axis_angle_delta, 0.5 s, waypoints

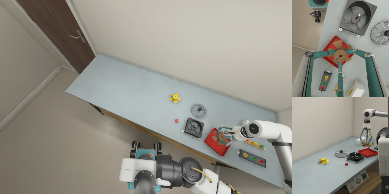R 252 -520 130, 0 1 -100, 87 -50 0, 38, tips 0 -26 199, 22 13 200, -22 13 199. Base. Camera 119 -6 935, 45 4 -89, 8 -100 -1

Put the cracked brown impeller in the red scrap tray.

position: -1.9 -3.4 -5.7; rotation: -0.17 -0.02 -0.99 3.5; gripper: 2.4; thumb: 0.0 1.3 -0.3; index: -1.8 -1.0 -0.6; middle: 1.7 -1.0 -0.6
base: 0.0 0.0 0.0
